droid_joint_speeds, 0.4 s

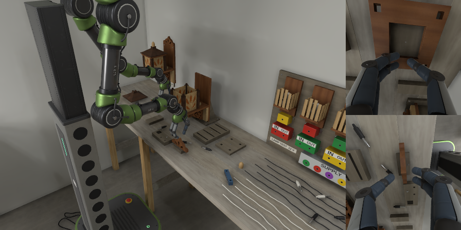R joints -9 -22 106 -8 -44 -168, 380 -185 908, 1 0 -100, -100 0 -1, 37, tips 0 -28 145, 12 26 146, -12 26 146. L joints 10 21 50 12 -32 162, 624 307 856, -1 0 -100, 100 1 -1, 16, tips 0 17 146, 12 -16 147, -12 -16 147. Torso joints 824. Base. Camera -338 -1136 1711, 50 71 -50, 81 -59 -3

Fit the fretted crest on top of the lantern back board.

[-0.01, 0.05, -0.25, -0.04, 0.20, 0.06, 0.78, 0.000, 0.013, 0.000, 0.000, -0.010, 0.000, 0.000, -0.013, 0.000, 0.00, 0.00, 0.00, 0.00, 0.00, 0.00, 0.88, 0.000, 0.000, 0.000, 0.000, 0.000, 0.000, 0.000, 0.000, 0.000, 0.000, 0.000, 0.000, 0.000]
